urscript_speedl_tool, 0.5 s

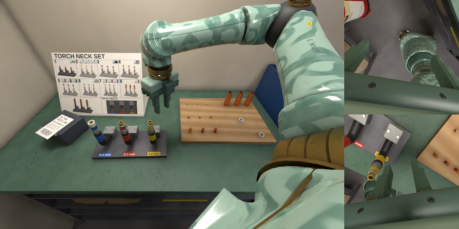R -35 320 369, -1 100 0, 70 1 71, 34. L -408 212 -47, 0 100 0, 77 0 64, 110. Base. Head -40 44. Camera 511, 0 69 72, 100 0 0

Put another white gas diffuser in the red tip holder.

speedl(in_tool([-0.111, 0.188, 0.076, -0.01, -0.01, 0.20]), a=5) # right
rq_move(176) # right
speedl(in_tool([0.000, 0.000, 0.000, 0.00, 0.00, 0.00]), a=5) # left
rq_move(0) # left
set_base([0.000, 0.000, 0.000])
set_head([0.00, 0.00])
